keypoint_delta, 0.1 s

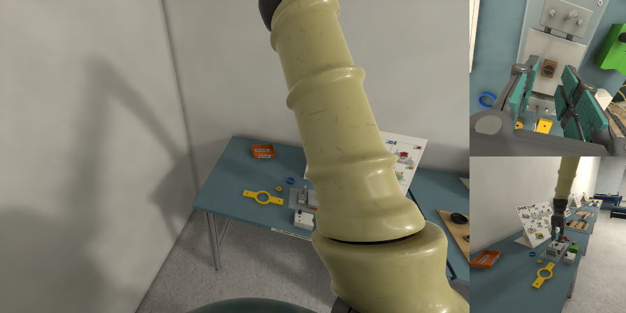R 372 604 519, 0 100 0, -30 0 -95, 32. Base. Camera 699, 0 63 78, 100 0 0

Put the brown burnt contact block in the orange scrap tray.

R499506500500500498500500498 B500500500
